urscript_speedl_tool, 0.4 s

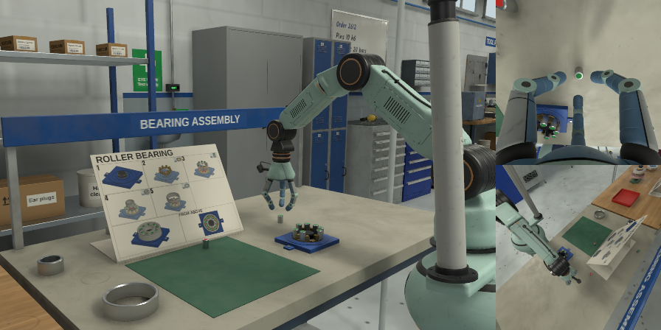R 112 385 1454, 0 100 -1, 94 0 33, 44, tips 0 -30 146, 26 15 146, -26 15 147. Base. Camera 1327, 0 17 99, 100 -1 0

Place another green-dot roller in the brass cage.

speedl(in_tool([0.000, 0.001, 0.065, 0.00, 0.00, 0.00]), a=5)
rq_move(194)
set_thumb([0.000, 0.014, 0.000])
set_index([-0.012, -0.006, 0.000])
set_middle([0.018, -0.008, 0.001])
set_base([0.000, 0.000, 0.000])
